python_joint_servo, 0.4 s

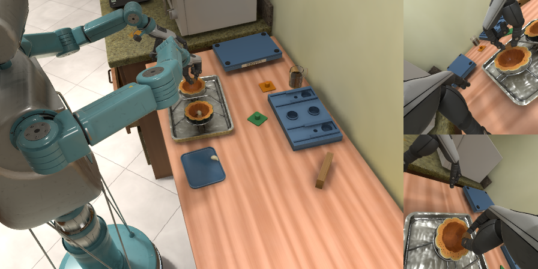R joints 94 -2 -107 61 65 -51 60, 593 73 100, 0 0 -100, 95 32 0, 3, tips 15 35 124, 16 61 125, 7 44 63. L joints 54 38 -38 83 53 -69 3, 599 260 102, 0 0 -100, -92 38 0, 96, tips 15 17 120, 21 -107 124, 4 -111 123. Torso joints 363. Base. Camera 86 -913 969, 32 61 -72, 84 -54 -9
right.servo_j([1.634, -0.041, -1.873, 1.067, 1.134, -0.886, 1.045])
right.gripper.move(0.003)
right.move_thumb(0.015, 0.035, 0.124)
right.move_index(0.016, 0.061, 0.125)
right.move_middle(0.007, 0.044, 0.063)
left.servo_j([0.939, 0.658, -0.671, 1.454, 0.918, -1.210, 0.061])
left.gripper.move(0.096)
left.move_thumb(0.015, 0.017, 0.120)
left.move_index(0.021, -0.107, 0.124)
left.move_middle(0.004, -0.111, 0.123)
torso.move(0.363)
base.move(0.000, 0.000, 0.000)

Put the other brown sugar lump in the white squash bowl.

right.servo_j([1.581, -0.073, -1.804, 0.978, 1.116, -0.882, 0.948])
right.gripper.move(0.000)
right.move_thumb(0.016, 0.044, 0.121)
right.move_index(0.017, 0.051, 0.122)
left.servo_j([0.937, 0.657, -0.671, 1.450, 0.918, -1.206, 0.058])
left.move_thumb(0.016, 0.018, 0.120)
left.move_index(0.021, -0.110, 0.121)
torso.move(0.364)
